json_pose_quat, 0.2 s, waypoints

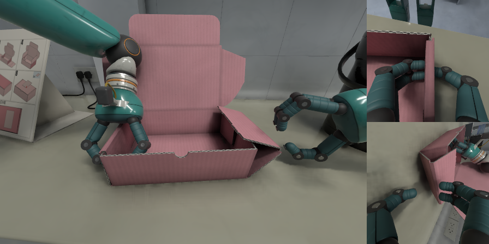R 432 -191 59, 27 80 -54, 15 51 84, 39, tips 0 -29 129, 12 28 131, -12 28 131. L 391 127 17, -60 0 -80, -4 100 4, 4, tips 0 10 128, 12 -11 129, -12 -11 130. Base. Head 0 27. Camera 199 0 214, 89 0 -46, 0 -100 0
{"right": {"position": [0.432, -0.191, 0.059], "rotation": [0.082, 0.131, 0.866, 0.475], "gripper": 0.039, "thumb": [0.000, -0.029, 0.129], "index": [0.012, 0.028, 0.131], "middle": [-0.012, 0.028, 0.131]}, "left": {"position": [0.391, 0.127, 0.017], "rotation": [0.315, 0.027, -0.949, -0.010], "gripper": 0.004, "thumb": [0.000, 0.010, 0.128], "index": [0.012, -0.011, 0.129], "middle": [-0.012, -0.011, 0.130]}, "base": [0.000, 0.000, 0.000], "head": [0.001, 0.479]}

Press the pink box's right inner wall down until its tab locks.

{"right": {"position": [0.432, -0.191, 0.058], "rotation": [0.083, 0.131, 0.868, 0.472], "thumb": [0.000, -0.028, 0.129], "index": [0.012, 0.027, 0.131], "middle": [-0.012, 0.027, 0.131]}, "left": {"position": [0.391, 0.127, 0.013], "rotation": [0.320, 0.025, -0.947, -0.012], "gripper": 0.000, "thumb": [0.000, -0.004, 0.118], "index": [0.012, 0.001, 0.123], "middle": [-0.012, 0.002, 0.122]}, "head": [-0.003, 0.478]}
